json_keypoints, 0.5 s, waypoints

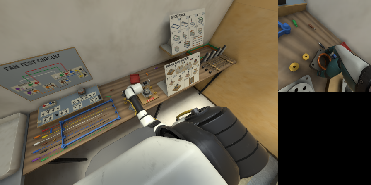R 518 -205 826, 0 0 -100, 100 0 0, 72, tips 16 7 125, 24 95 127, 6 93 125, -10 43 56, -22 41 51. Base. Head -29 55. Camera 54 -37 1553, 50 -28 -82, -49 -87 0
{"arm": {"points": [518.5, -205.1, 945.6, 472.0, -204.6, 825.8, 563.9, -204.9, 825.4], "thumb": [16.2, 6.8, 125.0], "index": [24.1, 94.6, 127.2], "middle": [6.2, 92.7, 125.2], "ring": [-9.8, 43.1, 55.9], "little": [-21.7, 41.4, 51.2]}, "base": [0.0, 0.0, 0.000], "head": [-0.507, 0.958]}

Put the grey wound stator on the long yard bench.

{"arm": {"points": [518.4, -204.7, 946.5, 459.9, -204.2, 826.7, 575.9, -204.5, 826.2], "thumb": [15.7, -19.7, 119.7], "index": [24.3, 104.0, 124.7], "middle": [6.2, 107.0, 125.2], "ring": [-9.8, 40.1, 58.9], "little": [-21.7, 40.4, 55.2]}, "base": [-0.2, 0.1, 0.000]}
